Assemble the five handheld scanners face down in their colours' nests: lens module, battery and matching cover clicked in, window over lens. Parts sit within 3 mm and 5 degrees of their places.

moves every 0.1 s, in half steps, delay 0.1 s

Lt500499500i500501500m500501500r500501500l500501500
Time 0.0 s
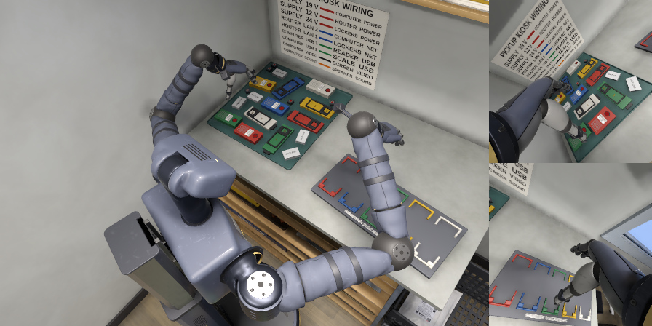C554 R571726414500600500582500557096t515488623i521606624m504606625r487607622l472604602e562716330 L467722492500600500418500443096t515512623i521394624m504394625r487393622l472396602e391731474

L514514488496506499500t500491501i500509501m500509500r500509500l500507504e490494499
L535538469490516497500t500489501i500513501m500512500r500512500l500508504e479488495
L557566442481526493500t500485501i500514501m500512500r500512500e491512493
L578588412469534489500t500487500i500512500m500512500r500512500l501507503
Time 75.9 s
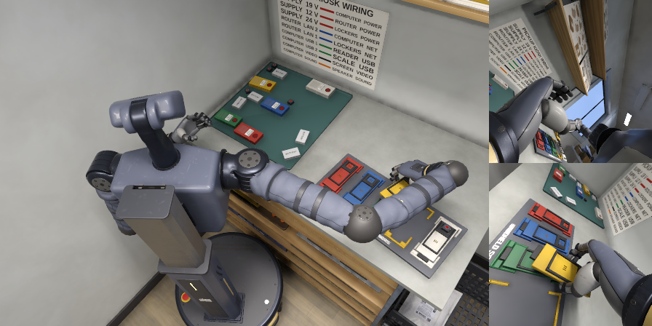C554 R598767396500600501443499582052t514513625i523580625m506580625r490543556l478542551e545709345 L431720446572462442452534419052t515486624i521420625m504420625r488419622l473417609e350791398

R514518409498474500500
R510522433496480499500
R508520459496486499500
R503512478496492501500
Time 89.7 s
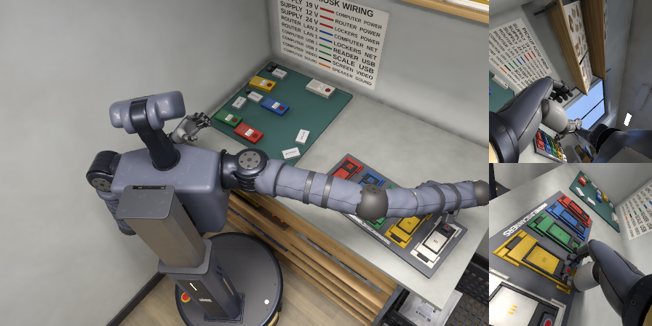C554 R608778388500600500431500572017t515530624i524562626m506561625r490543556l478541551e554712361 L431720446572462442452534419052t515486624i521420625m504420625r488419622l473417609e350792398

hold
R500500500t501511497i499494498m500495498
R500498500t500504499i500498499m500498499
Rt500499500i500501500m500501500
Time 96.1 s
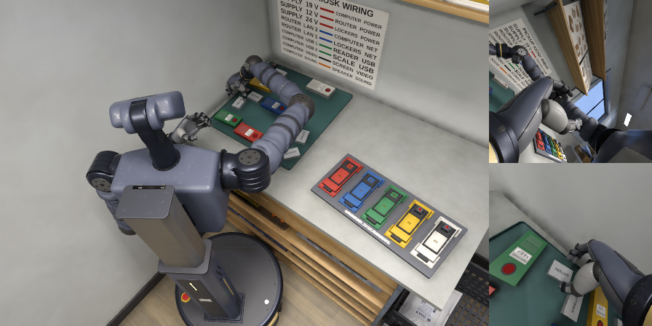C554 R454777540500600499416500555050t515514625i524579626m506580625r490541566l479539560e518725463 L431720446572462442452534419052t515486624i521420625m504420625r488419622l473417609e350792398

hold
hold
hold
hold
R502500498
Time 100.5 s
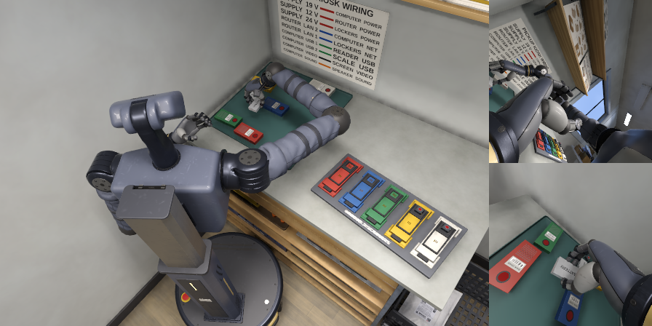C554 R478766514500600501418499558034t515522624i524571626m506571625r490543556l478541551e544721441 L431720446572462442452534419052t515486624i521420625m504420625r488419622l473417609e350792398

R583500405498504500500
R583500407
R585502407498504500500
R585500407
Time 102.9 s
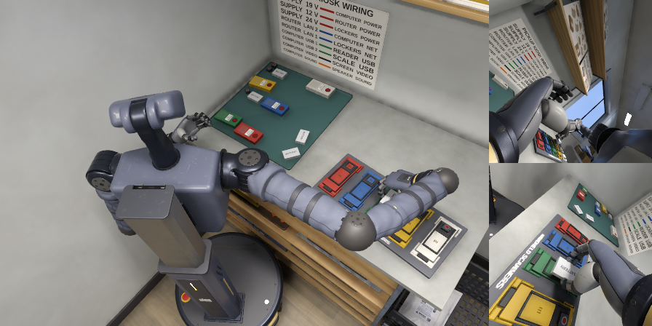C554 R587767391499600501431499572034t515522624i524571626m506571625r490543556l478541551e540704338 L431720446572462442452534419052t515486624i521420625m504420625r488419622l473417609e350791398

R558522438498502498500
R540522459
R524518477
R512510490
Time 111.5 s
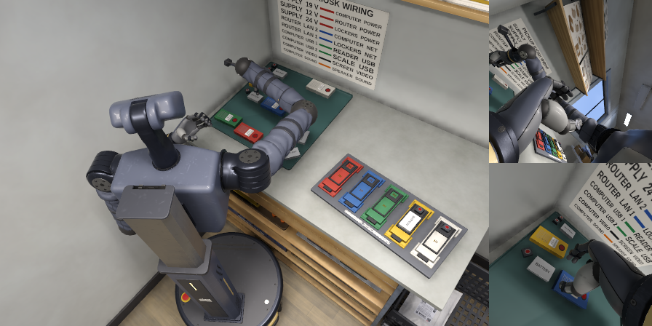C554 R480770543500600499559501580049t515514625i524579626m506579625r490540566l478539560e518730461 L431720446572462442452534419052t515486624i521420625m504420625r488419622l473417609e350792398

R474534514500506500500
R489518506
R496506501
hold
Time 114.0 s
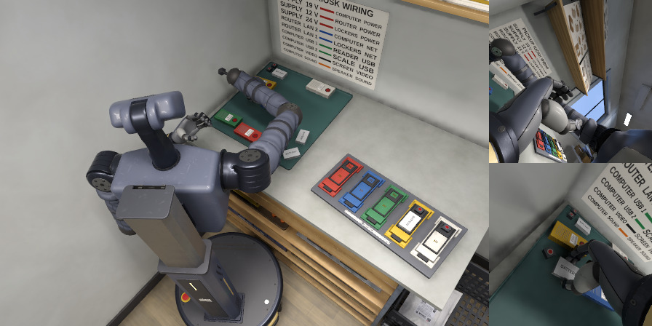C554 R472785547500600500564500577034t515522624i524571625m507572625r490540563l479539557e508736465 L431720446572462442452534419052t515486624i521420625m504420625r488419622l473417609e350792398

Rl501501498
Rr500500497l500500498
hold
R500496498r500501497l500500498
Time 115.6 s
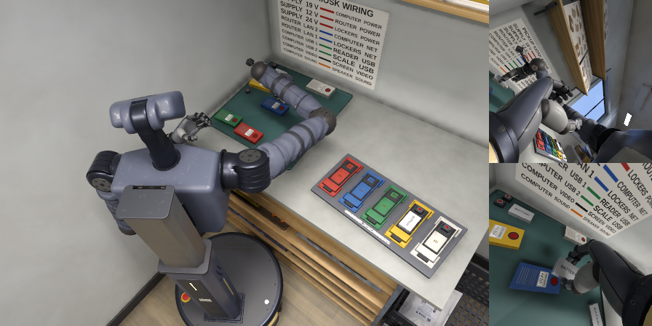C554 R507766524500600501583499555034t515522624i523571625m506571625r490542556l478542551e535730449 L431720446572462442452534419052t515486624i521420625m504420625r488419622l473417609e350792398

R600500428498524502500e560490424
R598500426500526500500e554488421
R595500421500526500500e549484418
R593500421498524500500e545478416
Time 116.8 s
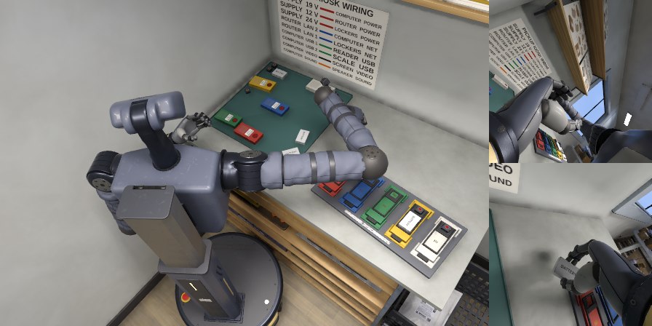C554 R567767469500600501600500501034t515522624i523571625m506571625r490542556l478542551e560712392 L431720446572462442452534419052t515486624i521420625m504420625r488419622l473417609e350792398

R568500397498524500500
R564498396500526500500
R560498394500526500500e475452422
R559498391500524500500e472462429
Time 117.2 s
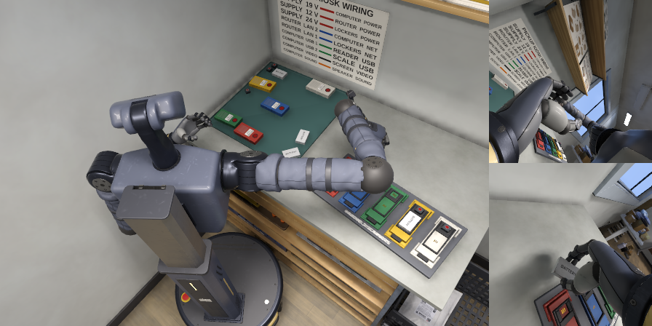C554 R583767443500600500598500480034t515522624i523571625m506571625r490542556l478542551e556697370 L431720446572462442452534419052t515486624i521420625m504420625r488419622l473417609e350792398

R557498391500526500500
R553498389500526500500
R549498386498524500500
R545498385498524500500
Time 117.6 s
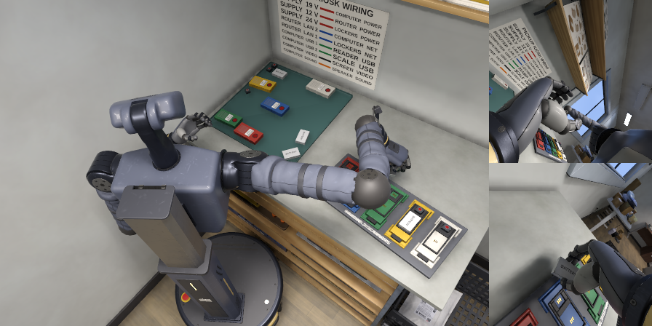C554 R595767418500600500593500462034t515522624i523571625m506571625r490542556l478542551e548689356 L431720446572462442452534419052t515486624i521420625m504420625r488419622l473417609e350792398

R543500385500526500500
R543500385500526500500
R541498385498524498500e468488459
R539498385498524498500e471494463
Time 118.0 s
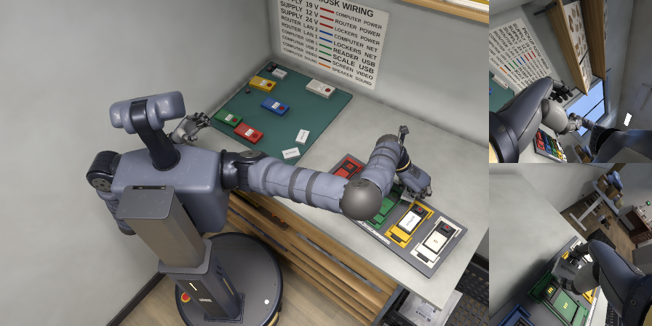C554 R604767393500600500584500445034t515522624i523571625m506571625r490542556l478542551e541684346 L431720446572462442452534419052t515486624i521420625m504420625r488419622l473417609e350792398

R537500384500526500500e476498470
R537504388500524500500
R531514403500520500500
R524520421498516500500
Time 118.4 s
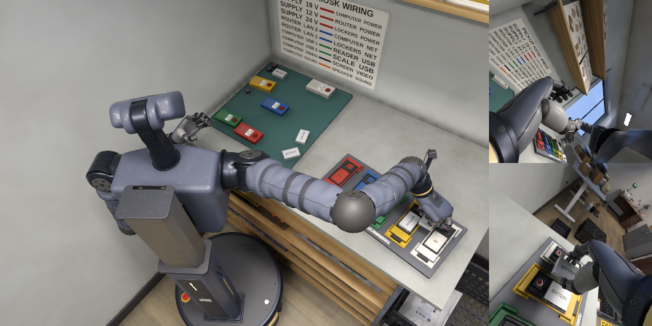C554 R612768369500600501573501431034t515522624i523571625m506571625r490542556l478542551e536685341 L431720446572462442452534419052t515486624i521420625m504420625r488419622l473417609e350792398

R516522446498512500500
R509518469500508500500
R504508486
hold
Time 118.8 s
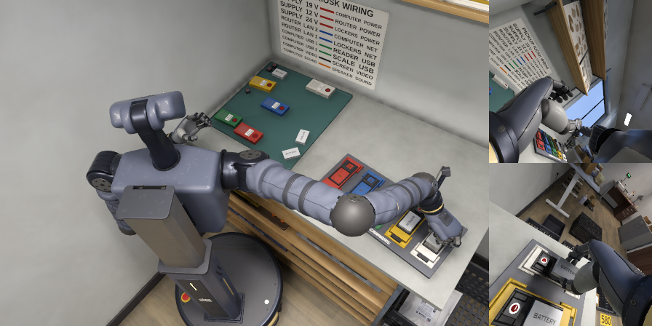C554 R614772361500600501568501427034t515522624i523571625m506571625r490542556l478542551e537686340 L431720446572462442452534419052t515486624i521420625m504420625r488419622l473417609e350792398

hold
hold
R500510502498498498500
R502520502
R502520502500498500500i499488498m500489496r500501499
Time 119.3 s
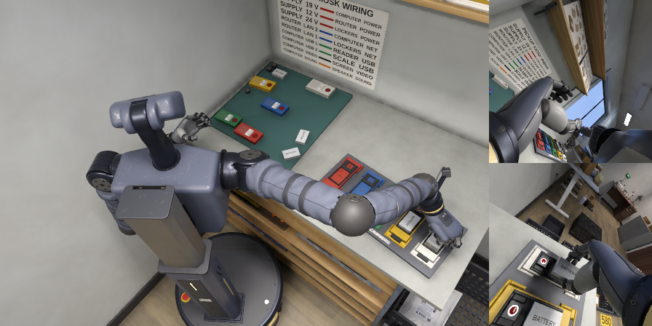C554 R614773361500600500569500427034t515522624i523571625m506571625r490542556l478542551e537686340 L431720446572462442452534419052t515486624i521420625m504420625r488419622l473417609e350792398

R500514500
R498512500
R498510500
R500508500
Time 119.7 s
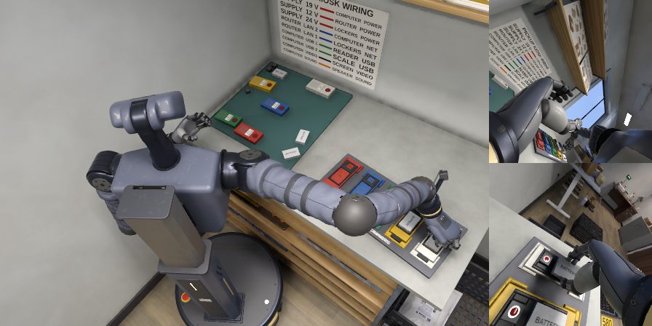C554 R615777361500600500569500428034t515522624i524571626m507571625r490543556l478542551e538688341 L431720446572462442452534419052t515486624i521420625m504420625r488419622l473417609e350792398

R500506500
R500504500
hold
hold
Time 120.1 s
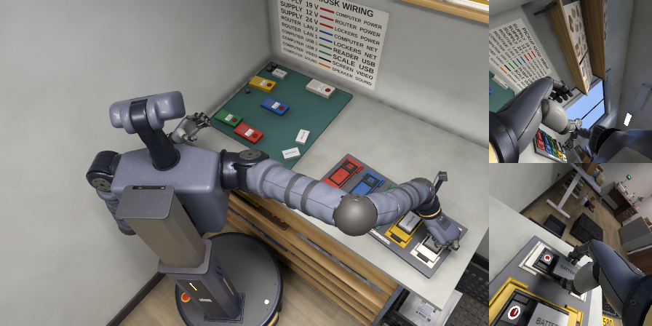C554 R615778361501600500569499428034t515521624i524571626m507571625r490543555l478542551e538688341 L431720446572462442452534419052t515486624i521420625m504420625r488419622l473417609e350792398

Rt501512498i499494499m499494499
R500498500t501500500i500500501m500499500
Rt500499500i500502500m500502500
R500498500t500498500i500503500m500503500
Rt500497499i500504499m500504499
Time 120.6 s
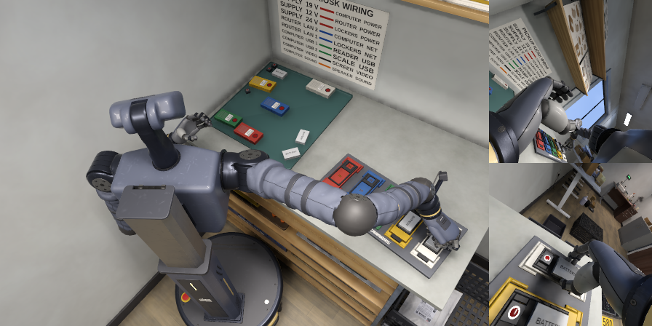C554 R615778361500600500569500428039t515519625i524573626m506573625r490543555l478542551e538688341 L431720446572462442452534419052t515486624i521420625m504420625r488419622l473417609e350792398

R500496500t500496500i500506500m500504500r500499502l500499501
R500486500t500498500i500504499r500498506l501497503
R500476498i500501499r500499504l500499504
R508478487496500497500r500497504l500499503
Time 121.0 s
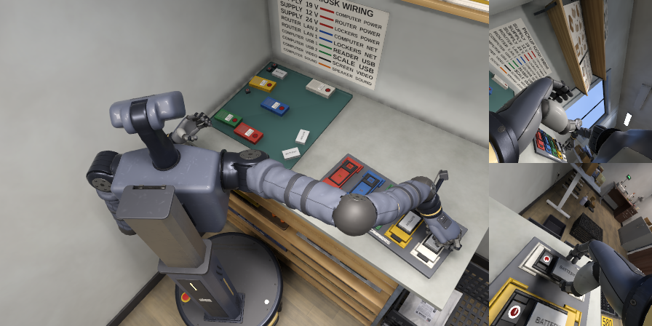C554 R615776361500600500569500428046t515516624i524578626m506577625r490541559l478540553e538688341 L431720446572462442452534419052t515486624i521420625m504420625r488419622l473417609e350792398

R516488474493500493500r500499505l500499506
R518498472493500493500
R516502476495500495500
R510506487r500500502
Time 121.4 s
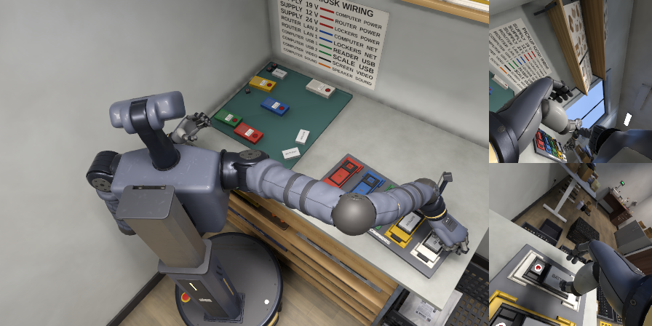C554 R618774356504600496569494428045t515516625i524577625m506577625r490540564l478539559e537687341 L431720446572462442452534419052t515486624i521420625m504420625r488419622l473417609e350792398

R503512496
R500516500
R500522500
R500530500
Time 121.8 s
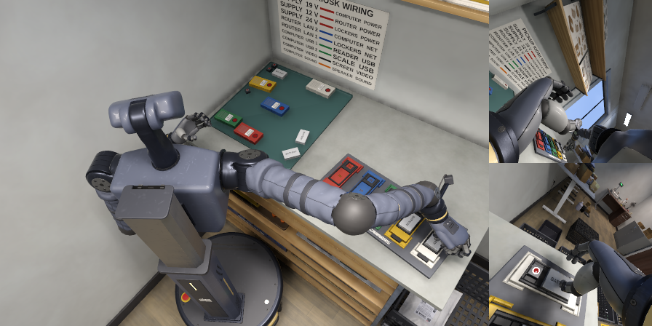C554 R619775355505600495569493428045t515517624i524577625m506577625r490540566l478539559e538688341 L431720446572462442453534419052t515486624i521420625m504420625r488419622l473417609e350792398

R502536500
R502536502
Rt499500501
hold
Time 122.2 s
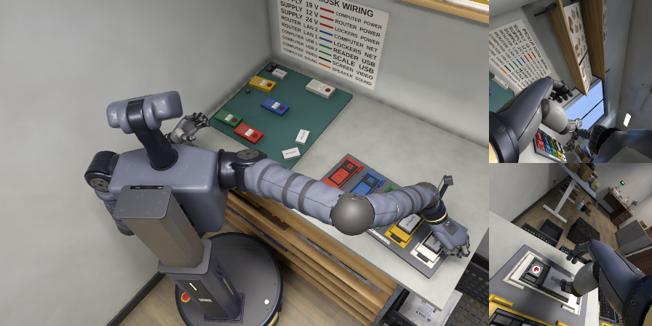C554 R618775355505600497569494428044t516518624i524577625m506577625r490540566l478539559e538688341 L430720446572462442453534419052t515486624i521420625m504420625r488419622l473417609e350792398

hold
R504510501499500504500t499498501
R504484503505498509500t498492501i500505500m500505500
R498458516503496507500t498482500i500511500m500511500
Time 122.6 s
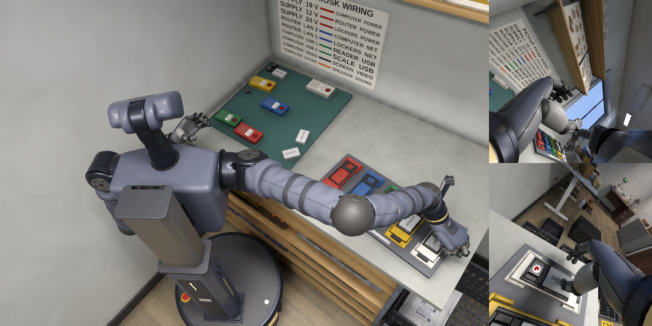C554 R619775355501600500570500428046t515516625i524578625m507578625r490540566l478539559e537688340 L432720446572462442452534419052t515486624i521420625m504420625r488419622l473417609e350792398

R483440536500492502500t500487500
R467458562498486498500t501494500i500507500m500507500e490482497
R462486581498482498500
R459502599500478500500
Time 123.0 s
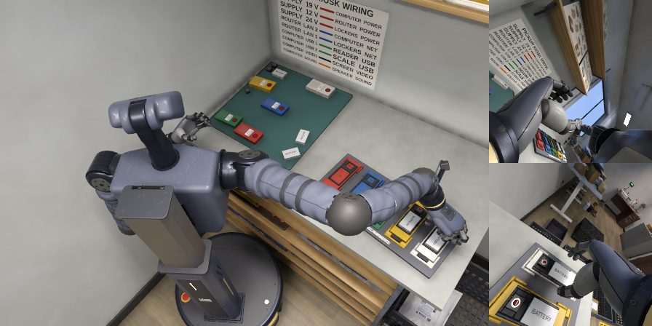C554 R614766365501600500575499434068t515504625i524588625m507588625r490540566l478539559e535684339 L431720446572462442452534419052t515486624i521420625m504420625r488419622l473417609e350792398

R454504608500476502500
R447500611500476502500
R447498611502474500500
R447500609502474500500
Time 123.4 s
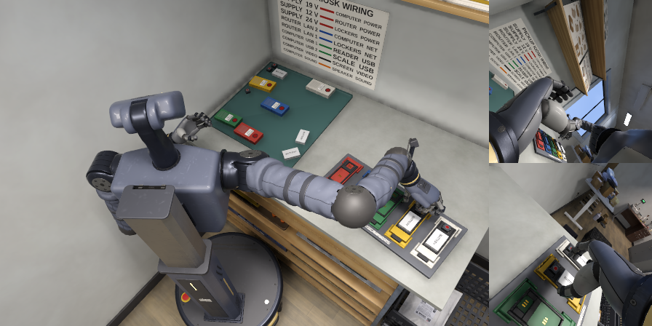C554 R603766389500600499586499448068t515505625i524588625m507588625r490540566l478539559e538682343 L431720446572462442452534419052t515486624i521420625m504420625r488419622l473417609e350792398

R448502607500476500500
R447502609500476502500e533522535
R445500609502474502500
R443500609502474500500
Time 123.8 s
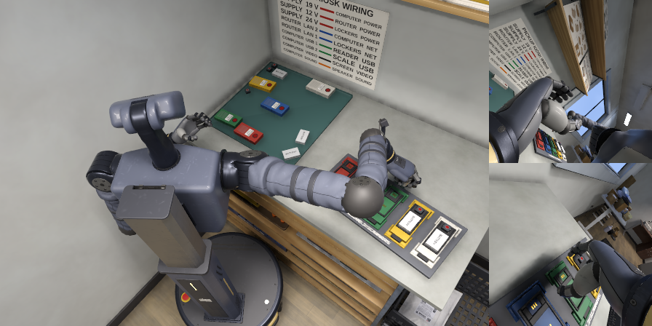C554 R592766413500600500594500465068t515505625i524588625m507588625r490540566l478539559e544685350 L431720446572462442452534419052t515486624i521420625m504420625r488419622l473417609e350792398

R444502607500476500500
R444502607500476500500
R442500607500474500500
R440500606500474500500
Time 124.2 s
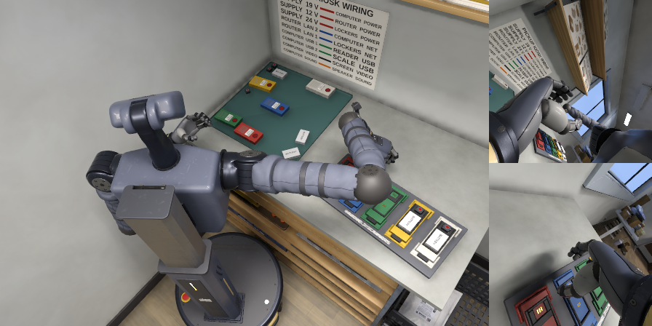C554 R578767439501600500599499486068t515505625i524588625m507588625r490540566l478539559e554694366 L431720446572462442452534419052t515486624i521420625m504420625r488419622l473417609e350792398

R438500606500476500500
R436500604502476500500
R436500604502476500500
R434500603500474500500
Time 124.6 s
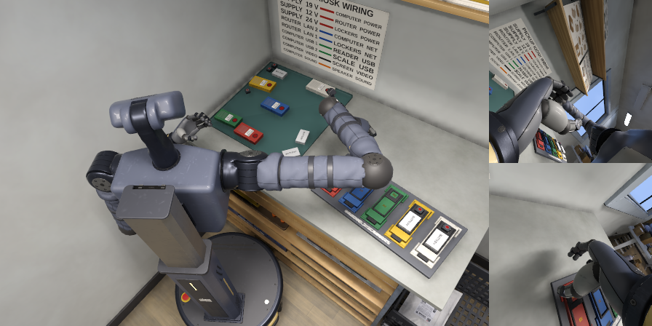C554 R566767459501600500600499502068t515505625i524588625m507588625r490540566l478539559e559703379 L431720446572462442452534419052t515486624i521420625m504420625r488419622l473417609e350792398

R432500601500474500500
R432500601500476500500
R430500601502476500500e485554599
R429500599502474500500e477542598
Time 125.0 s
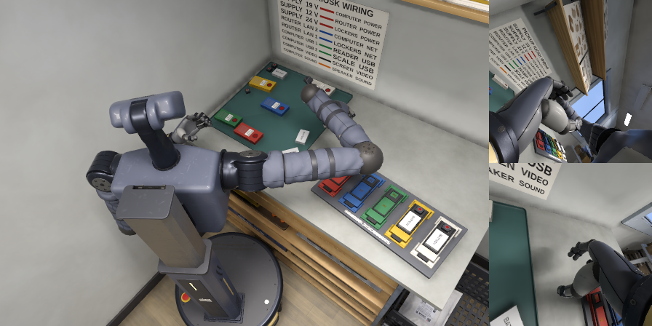C554 R549767485500600500597500523068t515505625i524588625m507588625r490540566l478539559e558720405 L431720446572462442452534419052t515486624i521420625m504420625r488419622l473417609e350792398

R429500599500474500500e472536595
R427502596500476500500e464534596
R425500596502476500500e458526593
R423500596502474500500
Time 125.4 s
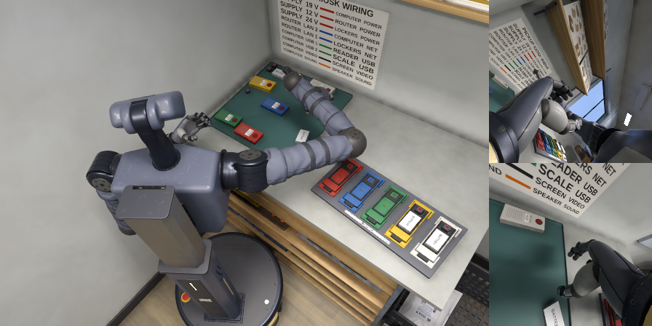C554 R533767506500600499591500541068t515505625i524588625m507588625r490540566l478539559e551727426 L431720446572462442452534419052t515486624i521420625m504420625r488419622l473417609e350792398

R423500594502474500500
R424500592502476500500
R423500594502476500500
R421500593502476500500
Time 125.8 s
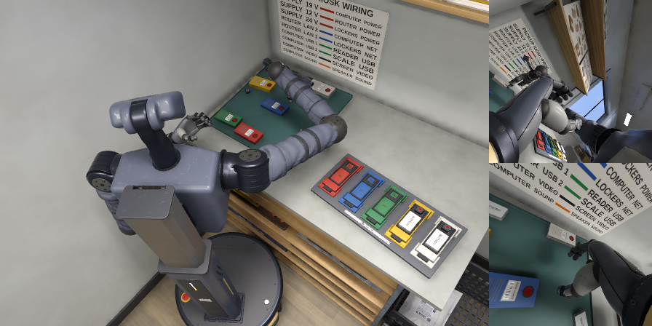C554 R519767524500600500583500556068t515505625i524588625m507588625r490540566l478539559e542730440 L431720446572462442452534419052t515486624i521420625m504420625r488419622l473417609e350792398

R420500591502474500500e433494569
R420500591502474500500e430488564
R420500591502476500500
R420504589502476500500
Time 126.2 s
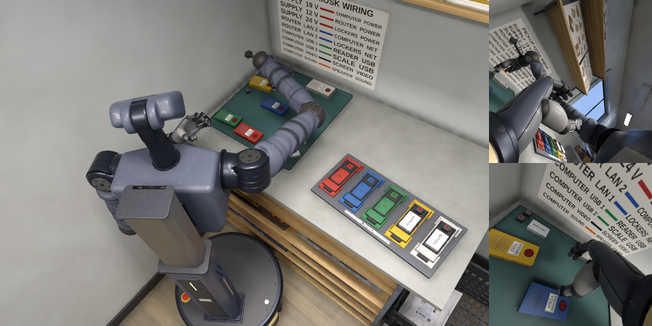C554 R501767545500600499571500571068t515505625i524588625m507588625r490540566l478539559e527729456 L431720446572462442452534419052t515486624i521420625m504420625r488419622l473417609e350792398

R422512588502476500500
R434528575502480500500
R446544561502484498500
R466544541502488498500
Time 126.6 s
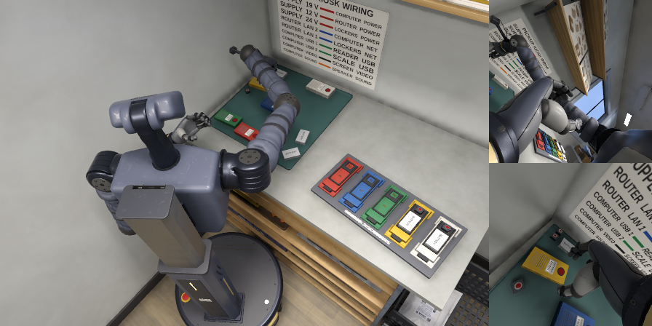C554 R484772564500600499557501582068t515505625i524588625m507588625r490540566l478539559e502728469 L431720446572462442452534419052t515486624i521420625m504420625r488419622l473417609e350792398

R480536523502494500500
R495522509
hold
R502502500502500500500
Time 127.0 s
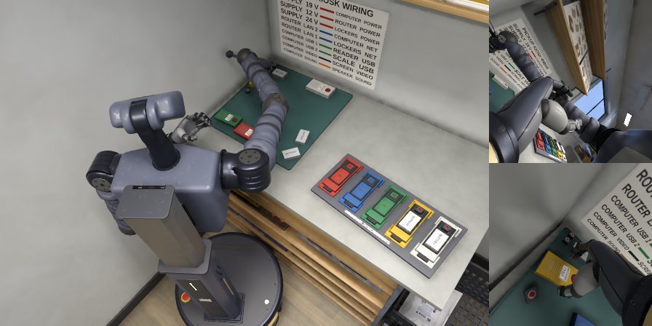C554 R481777567500600500555500584068t515505625i524588625m507588625r490540566l478539559e497729471 L431720446572462442452534419052t515486624i521420625m504420625r488419622l473417609e350792398

hold
R500502500
R500508500
R500516500
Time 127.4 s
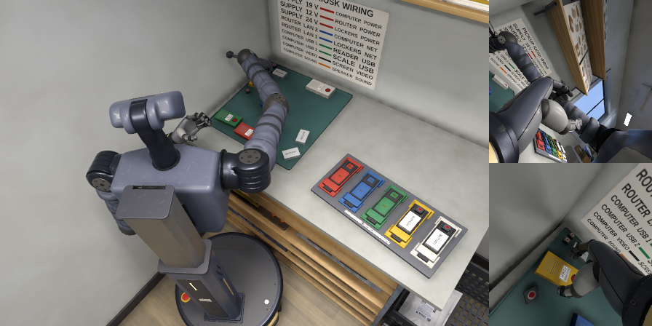C554 R481778567500600500555500584068t515505625i524588625m507588625r490540566l478539559e497729470 L431720446572462442452534419052t515486624i521420625m504420625r488419622l473417609e350792398

R500524500
R500526500
R502524500
R502520500
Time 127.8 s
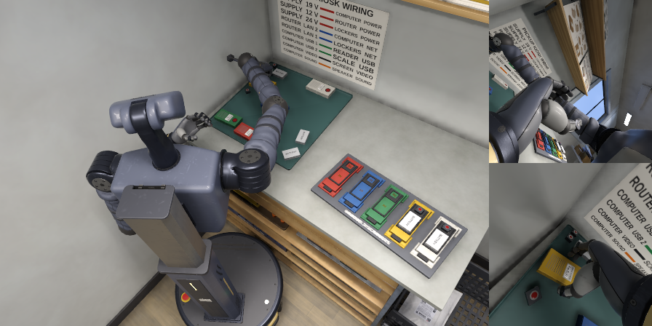C554 R482783567500600500555500584068t515505625i524588625m507588625r490540566l478539559e496732470 L431720446572462442452534419052t515486624i521420625m504420625r488419622l473417609e350792398

hold
R498502500
Rt500503500i500495500m500496500
Rt500511500i500487500m500488500
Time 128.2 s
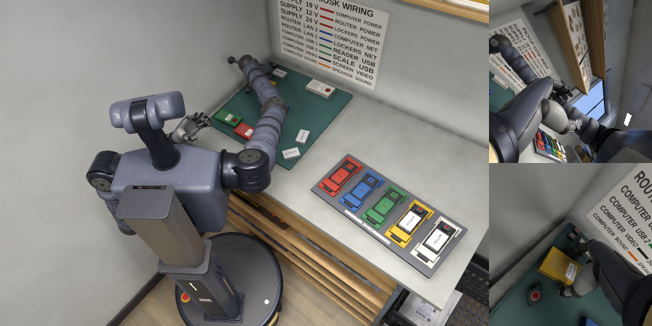C554 R481785567500600500555500584068t515505625i524588625m507588625r490540566l478539559e496732470 L431720446572462442452534419052t515486624i521420625m504420625r488419622l473417609e350792398

Ri500487500m500488500
Rt500510500i500493500m500489500
Rt500507499m500497499
Rt502526496i499489499m499490497r500501498l501501498
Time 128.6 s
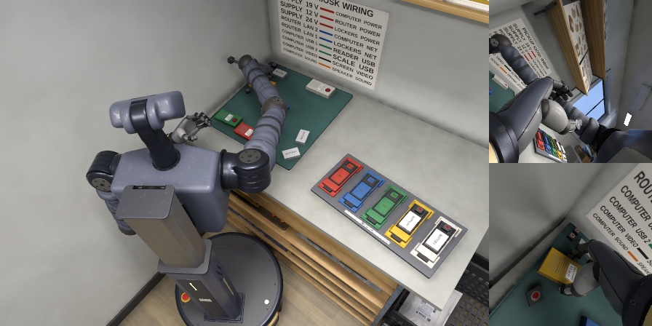C554 R481785567500600500555500584054t515510625i524579625m507579626r490540566l478539559e495732470 L431720446572462442452534419052t515486624i521420625m504420625r488419622l473417609e350792398

Rt503542488i498480496m499482494r500500497
Rt504547486i498477495m499478493l501501497
Rt504547484i498474494m499476492r500500497
Rm499475492r500500497l500500498
Rr500500497l500500498
